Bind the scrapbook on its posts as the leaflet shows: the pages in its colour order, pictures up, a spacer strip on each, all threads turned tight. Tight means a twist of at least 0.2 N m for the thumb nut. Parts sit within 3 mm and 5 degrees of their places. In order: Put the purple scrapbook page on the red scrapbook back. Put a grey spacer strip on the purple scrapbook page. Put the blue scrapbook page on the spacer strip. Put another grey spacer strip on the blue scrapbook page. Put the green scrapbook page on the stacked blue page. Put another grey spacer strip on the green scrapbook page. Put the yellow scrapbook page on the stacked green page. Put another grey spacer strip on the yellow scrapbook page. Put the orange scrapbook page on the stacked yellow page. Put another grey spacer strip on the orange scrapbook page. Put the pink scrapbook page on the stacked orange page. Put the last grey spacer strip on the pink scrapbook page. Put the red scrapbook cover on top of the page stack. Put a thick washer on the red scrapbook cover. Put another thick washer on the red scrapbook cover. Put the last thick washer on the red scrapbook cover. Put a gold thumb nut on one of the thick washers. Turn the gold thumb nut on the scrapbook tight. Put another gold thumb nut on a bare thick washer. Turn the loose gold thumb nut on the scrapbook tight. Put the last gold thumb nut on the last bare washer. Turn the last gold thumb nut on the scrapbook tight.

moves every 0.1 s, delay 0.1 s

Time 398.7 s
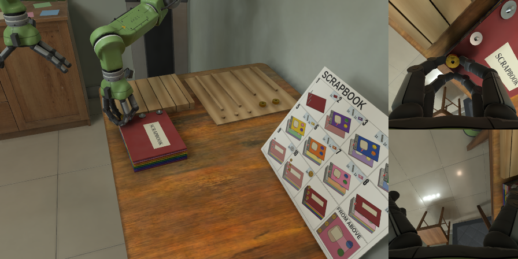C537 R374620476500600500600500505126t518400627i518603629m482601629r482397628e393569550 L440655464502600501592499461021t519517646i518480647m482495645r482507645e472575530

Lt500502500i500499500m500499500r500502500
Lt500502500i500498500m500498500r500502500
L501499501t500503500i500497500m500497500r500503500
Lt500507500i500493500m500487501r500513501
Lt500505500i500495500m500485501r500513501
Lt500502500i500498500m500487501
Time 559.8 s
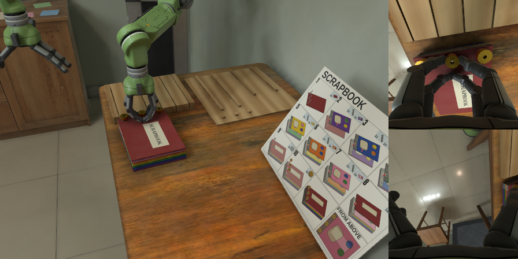C537 R375620476500600500600500505126t518400627i518603629m482601629r482397628e393565551 L456656469500600500598500517018t519515646i518481646m482494644r482505644e483579541

Li502527488
Li502528488
Li502528488
L500502502500502500500i502528488
L500502502500505500500i502528488
L499502502500509500500i502527488
L499502502500511500500i502528488
L499502502500511500500i502528488
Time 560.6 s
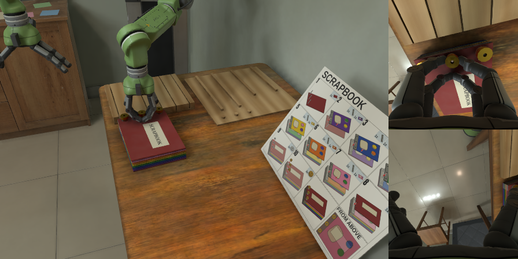C537 R375620476500600500600500505126t518400627i518603629m482601629r482397628e393565551 L455656469500600500600500507018t519515646i518481646m482494644r482505644e483579541

Li502528488
Li502528488
L500503502500502500500i502528488
Li502528488
Li502528488
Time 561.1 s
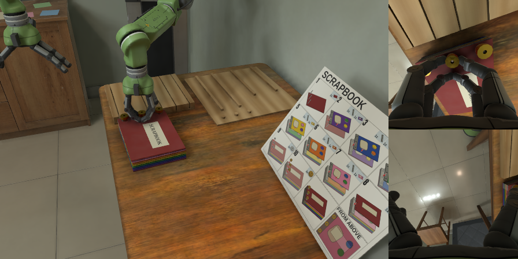C537 R375620476500600500600500505126t518400627i518603629m482601629r482397628e393565551 L455656469500600499600500502018t519515646i518481646m482494644r482505644e483579540

Li502527488
L500503503500503500500t499479490i502528488m500523487r500478487
L499502503500510500500i502529488r500477487
L498502503500515500500i502529487r500477486
L499502502500511500500i503529487m500523486
L500503503500505500500i503529487
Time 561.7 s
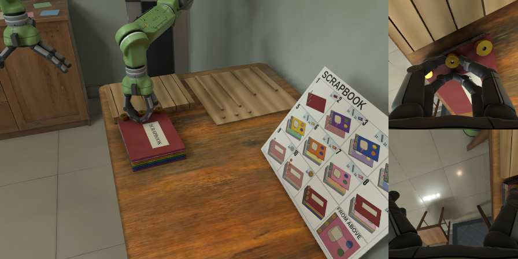C537 R375620476500600500600500505126t518400627i518603629m482601629r482397628e393565551 L454656469500600499599500489019t520515646i518480646m482494644r482504644e483579541

Li503529487
Li503529487
Li503529487
Li503529487
L501499501500500500500t499484493i502521492m500517491r500483491
Lt500495499i501507499m500505498r500495498
Lt500501500i500499500m500499500r500501500
L500500501t500501500i500499500m500499500r500501500
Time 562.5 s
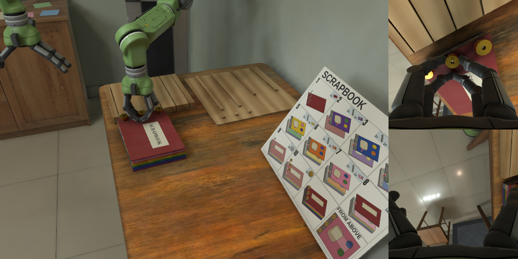C537 R374621476500600500600500505126t518400627i518603629m482601629r482397628e393565551 L454656469500600499599500488019t520515646i518480646m482494644r482505644e483580541

Lt499502499i500498499m500499499r500502499
Lt499502500i500498500m500498500r500502500
Lt499506500i500494500m500492501r500508501
Lt499507501i500493501m500488502r500513502
Lt499508501i500493501m500488502r500512502
